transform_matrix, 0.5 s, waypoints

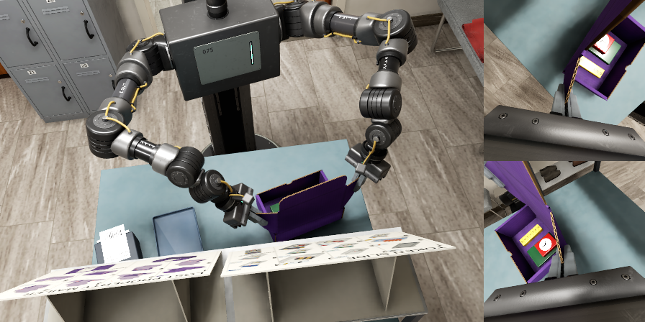R 668 -57 152, 30 59 -75, 89 -46 -1, 2. L 648 230 152, 14 -30 -94, -90 -44 1, 2. Base. Camera 1204 -175 1279, -55 9 -83, 27 96 -8
right matrix: 0.348 0.889 0.297 0.668 0.661 -0.457 0.594 -0.057 0.665 -0.010 -0.747 0.152; gripper: 0.002
left matrix: 0.414 -0.899 0.141 0.648 -0.847 -0.437 -0.301 0.230 0.333 0.005 -0.943 0.152; gripper: 0.002
base: 0.000 0.000 0.000

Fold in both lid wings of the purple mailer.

right matrix: 0.599 0.578 0.555 0.655 0.428 -0.816 0.387 -0.042 0.676 0.006 -0.736 0.150; gripper: 0.000
left matrix: 0.801 -0.512 0.309 0.631 -0.485 -0.859 -0.166 0.212 0.351 -0.016 -0.936 0.149; gripper: 0.000
base: 0.000 0.000 -0.001
